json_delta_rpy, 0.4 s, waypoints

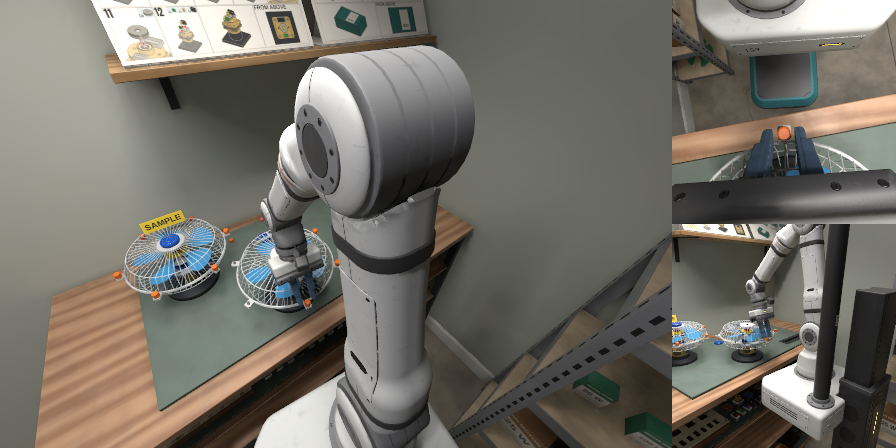R 331 17 166, -34 -1 -94, -3 100 0, 23. Base. Camera -2 111 707, 65 -35 -67, -47 -88 0

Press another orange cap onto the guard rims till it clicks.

{"arm": {"position": {"x": 35.1, "y": -1.8, "z": 68.6}, "rotation": {"roll": 0.0, "pitch": -1.8, "yaw": -0.5}, "grip": 0.28}, "base": {"forward": 0.2, "left": 0.0, "turn_left": 0.0}}
